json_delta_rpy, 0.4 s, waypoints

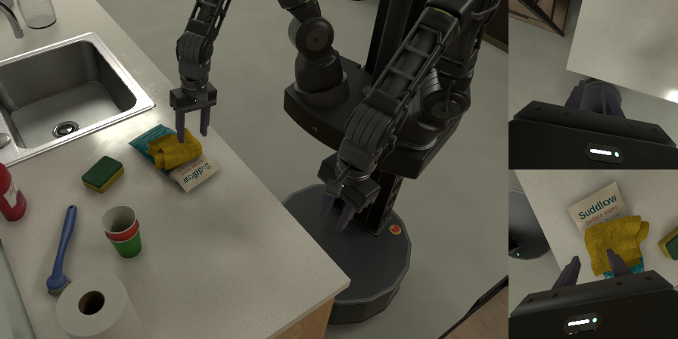R 449 -297 67, 14 -5 -99, 94 -30 14, 58. L 488 176 147, 5 -9 -99, -17 -98 8, 36. Camera 1019 411 917, -51 -43 -74, -65 76 0

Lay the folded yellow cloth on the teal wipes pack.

{"right": {"position": {"x": 20.6, "y": -12.8, "z": 42.2}, "rotation": {"roll": 2.0, "pitch": 4.6, "yaw": 1.2}}, "left": {"position": {"x": -0.1, "y": 0.0, "z": 0.0}}}
